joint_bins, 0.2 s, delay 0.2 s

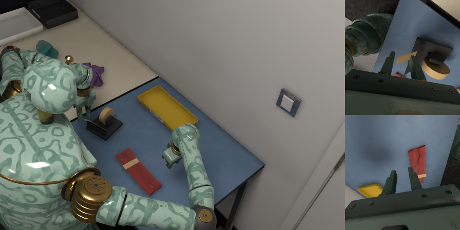R joints 79 47 -72 114 118 -105 6, 449 -158 167, -1 23 -97, -100 -2 0, 29. L joints 58 77 -63 134 119 -101 14, 312 285 124, -17 -16 -97, 93 29 -21, 36. Torso joints 288. Base. Camera -96 -734 1282, 46 51 -73, 78 -63 5

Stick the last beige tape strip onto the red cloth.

128 128 128 128 128 128 128 67 128 128 128 128 128 128 128 15 128 128 128 128
